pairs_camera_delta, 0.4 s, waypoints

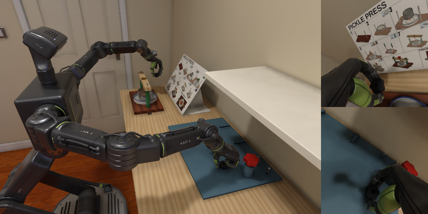R 263 240 795, 1 86 51, 99 -8 12, 33, tips 15 22 124, 24 70 125, 6 69 125, -10 40 65, -21 39 59. L -26 -223 1293, 0 87 50, -74 34 -58, 30, tips 16 -22 124, 24 -68 125, 6 -67 125, -10 -43 56, -22 -42 51. Base. Camera 637, -1 -87 -50

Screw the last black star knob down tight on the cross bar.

R: position x=-17 y=-45 z=-6 rotation rx=-0.1 ry=-4.2 rz=-2.3 grip=-16 thumb thumb_x=+1 thumb_y=+13 thumb_z=-3 index index_x=-1 index_y=-7 index_z=-1 middle middle_x=+0 middle_y=-6 middle_z=-2 ring ring_x=+0 ring_y=+0 ring_z=-4 little little_x=+1 little_y=+1 little_z=-4 | L: position x=+0 y=+0 z=+0 grip=-15 thumb thumb_x=+1 thumb_y=-15 thumb_z=-3 index index_x=-1 index_y=+8 index_z=-2 middle middle_x=+0 middle_y=+6 middle_z=-2 ring ring_x=+0 ring_y=+1 ring_z=+0 little little_x=+0 little_y=+0 little_z=+0 | base forward=+0 left=+0 turn_left=+0.0
